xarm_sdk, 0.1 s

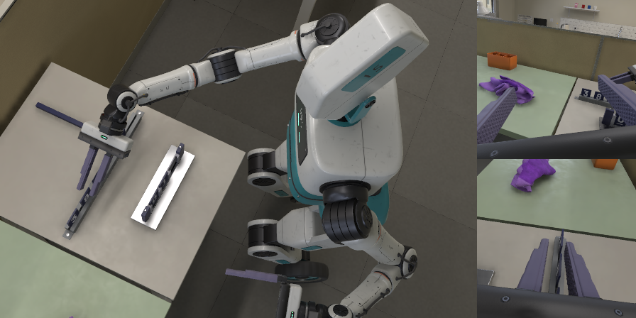R 671 109 119, 34 76 -55, 91 -41 -1, 26. L 312 414 250, 99 -15 -7, -13 -95 28, 128. Base. Camera 420 566 1585, -9 -35 -93, -99 0 10
right.set_servo_cartesian([670.7, 109.3, 119.2, -179.3, -56.8, 65.2])
right.set_gripper_position(170)
left.set_servo_cartesian([312.4, 413.7, 249.9, 104.6, -73.4, 67.1])
left.set_gripper_position(850)
base.move(0.0, 0.0, 0.0)

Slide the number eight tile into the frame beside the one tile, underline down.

right.set_servo_cartesian([686.1, 111.6, 101.2, -179.9, -56.8, 65.3])
left.set_servo_cartesian([312.3, 413.6, 250.0, 104.5, -73.4, 67.2])
